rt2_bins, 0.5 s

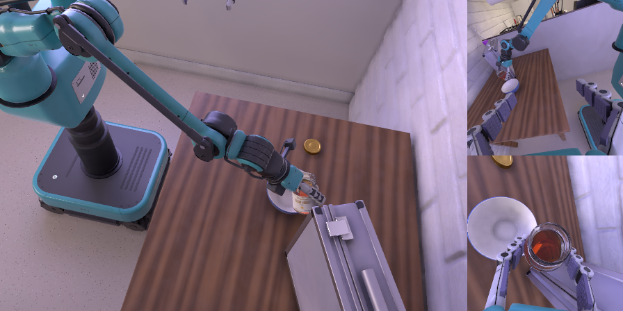R 866 -306 147, 63 12 -77, 72 -46 52, 67. L 490 102 362, 3 -90 -43, -100 -1 -5, 116. Camera 697 -763 1005, -5 52 -85, 98 19 7

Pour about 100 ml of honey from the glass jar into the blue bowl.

0 130 128 128 124 127 132 128 128 128 128 128 128 128 0
